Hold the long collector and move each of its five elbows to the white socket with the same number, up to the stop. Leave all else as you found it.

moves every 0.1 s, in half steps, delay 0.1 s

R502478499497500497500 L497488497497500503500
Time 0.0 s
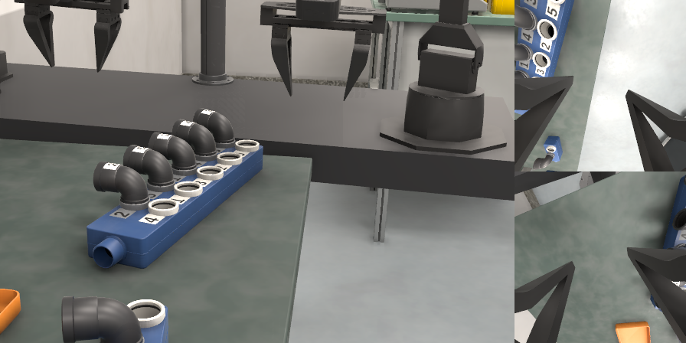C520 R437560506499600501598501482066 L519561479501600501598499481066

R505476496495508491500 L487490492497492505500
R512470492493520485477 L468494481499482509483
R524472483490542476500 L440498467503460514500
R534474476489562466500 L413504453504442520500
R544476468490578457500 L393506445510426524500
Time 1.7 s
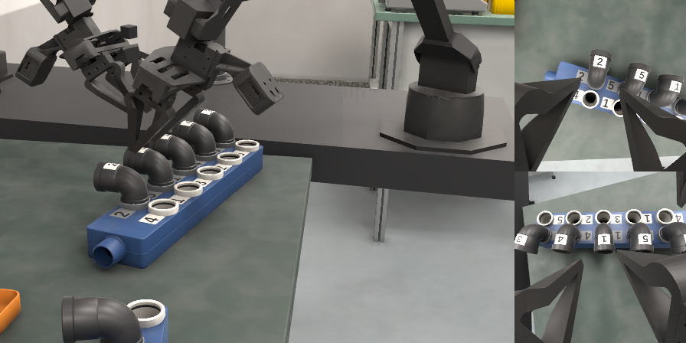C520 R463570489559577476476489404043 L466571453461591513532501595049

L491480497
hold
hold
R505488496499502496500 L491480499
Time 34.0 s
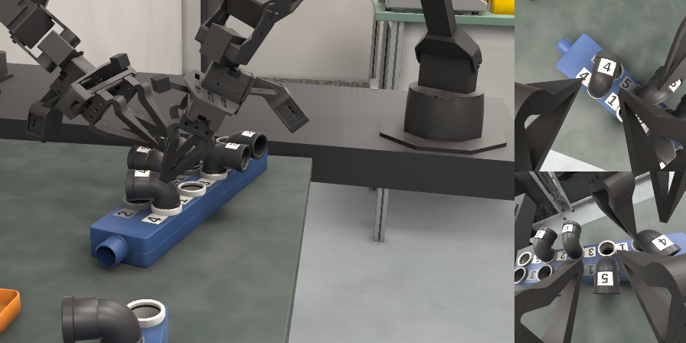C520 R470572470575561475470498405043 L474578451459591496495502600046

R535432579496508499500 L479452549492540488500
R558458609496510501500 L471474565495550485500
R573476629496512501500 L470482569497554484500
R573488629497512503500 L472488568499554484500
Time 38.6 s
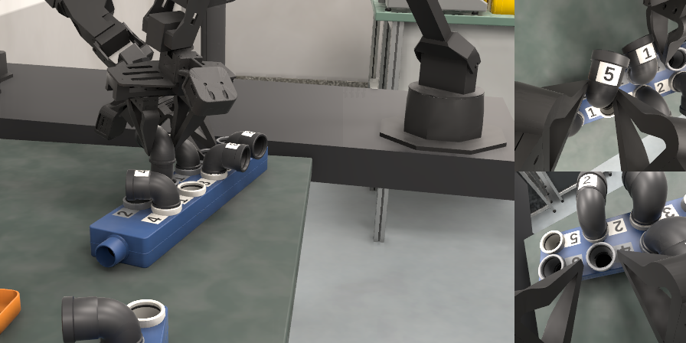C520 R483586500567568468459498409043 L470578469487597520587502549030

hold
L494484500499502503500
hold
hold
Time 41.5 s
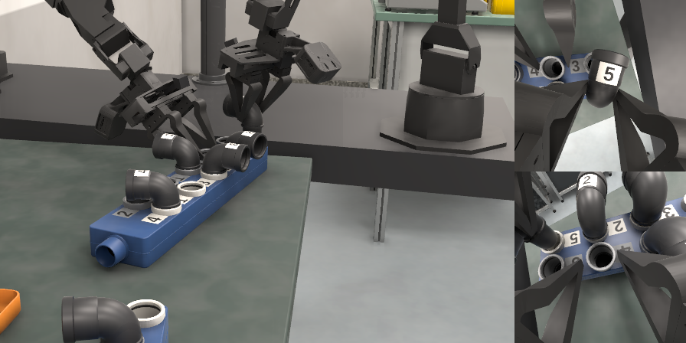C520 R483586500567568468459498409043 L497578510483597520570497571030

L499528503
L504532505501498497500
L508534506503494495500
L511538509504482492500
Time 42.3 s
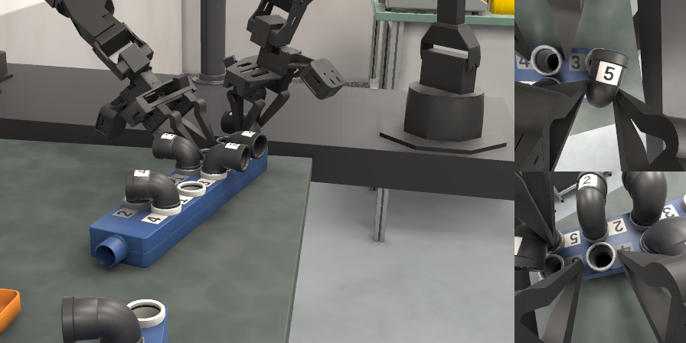C520 R483586500567568468459498409043 L497584510481597517558498582030

L520536510502452489500
L520534510504446488500
L520534510506444487500
L522532509507456489500
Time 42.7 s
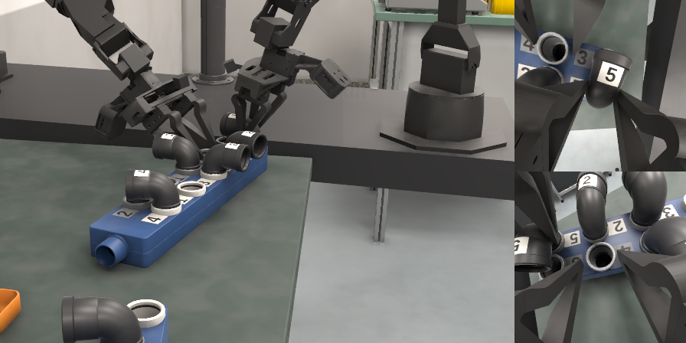C520 R483586500567568468459498409043 L497585510477597511538499593030

hold
L523532511
hold
R470600529 L520528510507488489500
R482570521511498513500 L508512506503494495500
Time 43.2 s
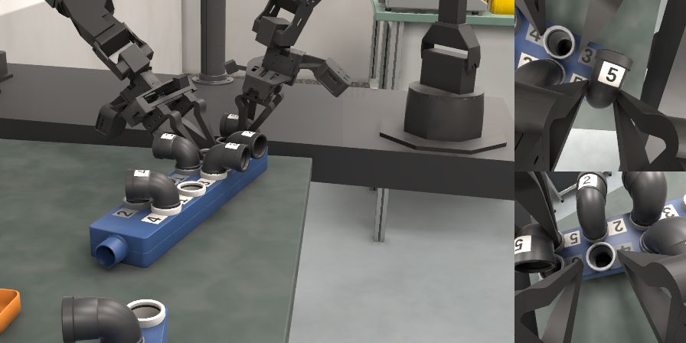C520 R483586500567568468459498409043 L497585510476597508528499596030

R494540513506498506500 L497494503499500503500
R498534511506498504500 L494490502
R499530509 L494490500499502504516
R504512505503500501500
R508488499499500498500 L494488500
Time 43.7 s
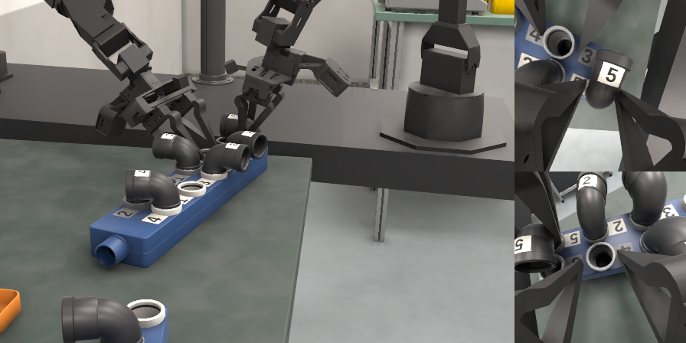C520 R483586499567567469459498409043 L496585510476597508528499596045

R510450499496500493500 L496478495497498503500
R514412497493500492500 L499464492495498504500
R513382496492500490500 L505444490
R509354490 L504428486
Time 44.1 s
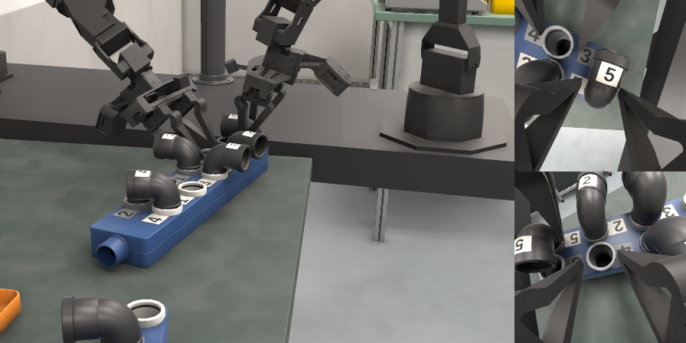C520 R483586500566568469458499409043 L497585510476597508528499596046

R503344478490500489500 L496428476498500507500
R490362459490502491460 L483440463501502508503
R473410425493506492460 L466452444502506512500
R457456392495510491460 L450462428503508514500
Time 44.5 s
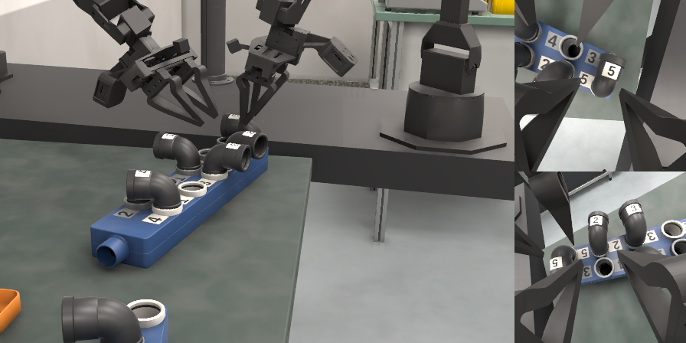C520 R483572498567567468459498409043 L497577507475596509529499596049

R446480366495512491500 L440472417503508516500
R441502355497514491500 L435476412504506518500
R441502357497514491500 L432478411504508518500
R447498368494512489472 L433480415504508518500
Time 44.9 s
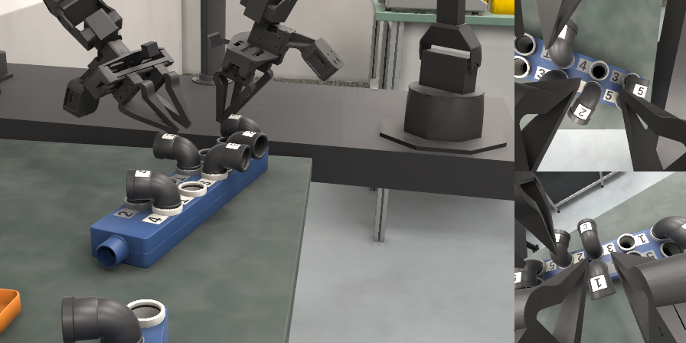C520 R475572478567565463453498412013 L489574495469594513534499594049

R460510395494510489500 L440490427501506516500
R474522424 L445502445500504513500
R488538460 L456520469501502508500
R499546484497502497500 L465536489
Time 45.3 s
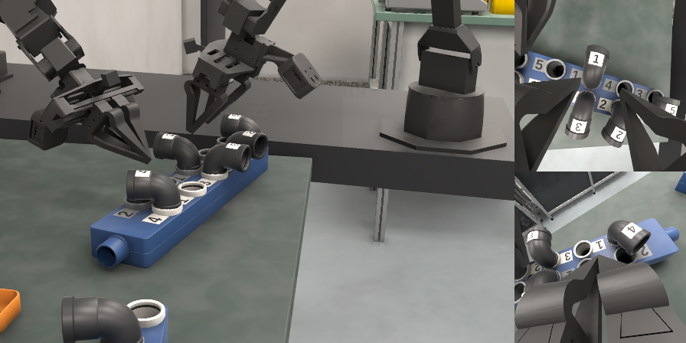C520 R467578462567562459449499414000 L480575485463592516537499593049

R504534494 L472540499
R504528501499502498500 L475536502497502505500
R504524505502500499500 L480528503
R501530510503498503500 L484520501
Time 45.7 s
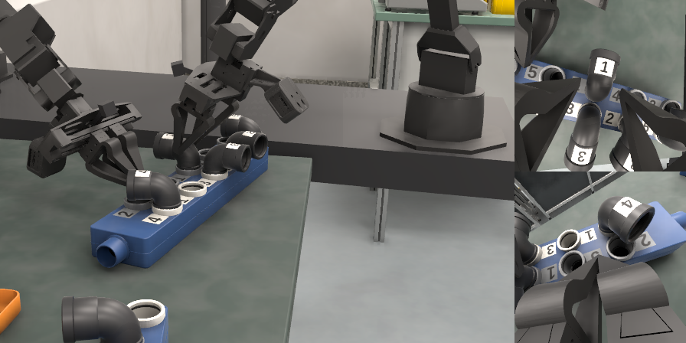C520 R466586461567562459448499415000 L477582484463591516538499592049

R497546516506498506500
R492570522510498509500
R486592528515496512500
R482612535518496517500
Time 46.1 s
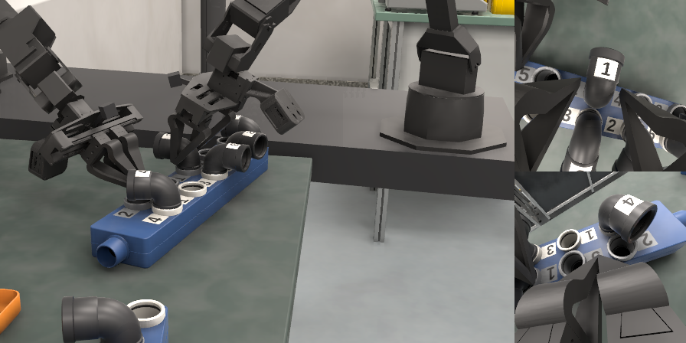C520 R467587461567561458448499415000 L476585485463591517538499592049

R480616536
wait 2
R478616535 L491488497
L490486495497500503460
L490484495497500503460
L490484495497500503460
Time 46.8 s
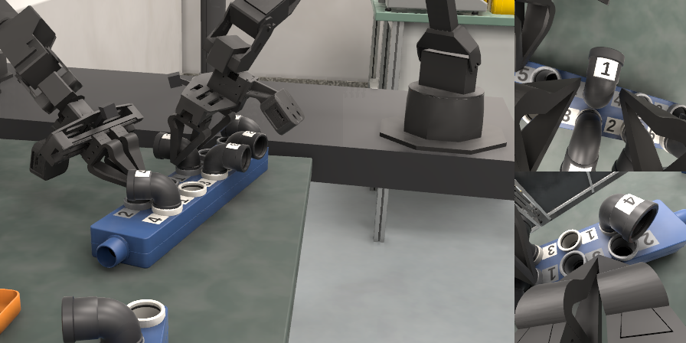C520 R467587461567561459447500415000 L476585485463591517538499592049

L490484495
L490484495497502503463
hold
L491482497497498503500
L490476495496484506500
L489468493494466506500
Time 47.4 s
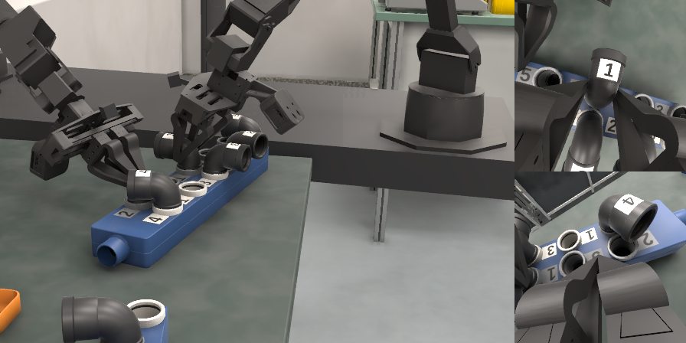C520 R467587461567561459447500415000 L476585484463591517538499593030

L489466491494450508500
L489464491494448508500
L485464488494468508500
L483460487495494510500
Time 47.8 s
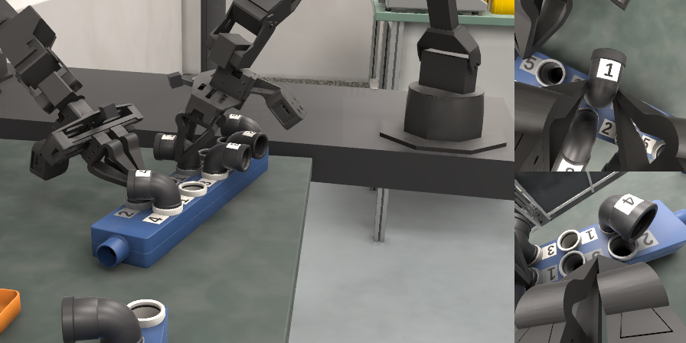C520 R467587461567561459447500415000 L475585484460591509519499598030

L481454487493522511500
L482448489493542511500
L482444489491556511500
L484444491491560511500
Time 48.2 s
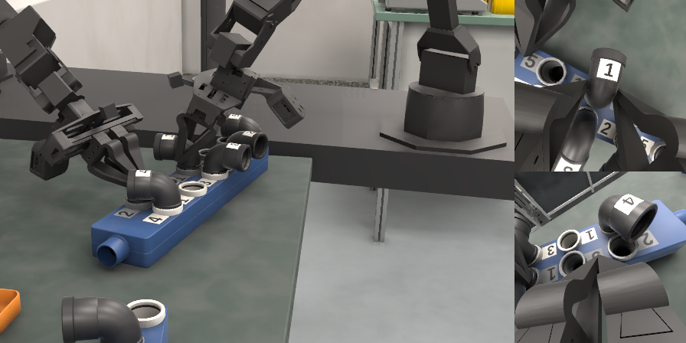C520 R467587461567561459447500415000 L475585484461591510523499597030

L484446491491562511500
L487446492491562511500
L485446494493564511500
L485446494493564511500
